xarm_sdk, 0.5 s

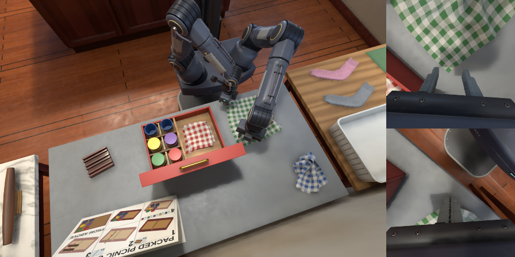R 309 -37 820, 0 0 -100, -71 70 0, 2. L 539 -35 873, 0 1 -100, 70 71 0, 45. Base. Camera 758 -345 1730, -36 10 -93, 30 95 -2
right.set_servo_cartesian([308.8, -37.4, 819.8, -179.8, 0.1, -134.8])
right.set_gripper_position(12)
left.set_servo_cartesian([538.8, -34.6, 873.2, 179.8, -0.3, 135.2])
left.set_gripper_position(351)
base.move(0.0, 0.0, 0.0)

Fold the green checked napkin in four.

right.set_servo_cartesian([308.8, -37.1, 819.8, -179.8, 0.0, -134.9])
right.set_gripper_position(0)
left.set_servo_cartesian([552.9, -52.8, 825.3, 179.7, 0.0, 135.1])
base.move(0.0, 0.1, 0.0)
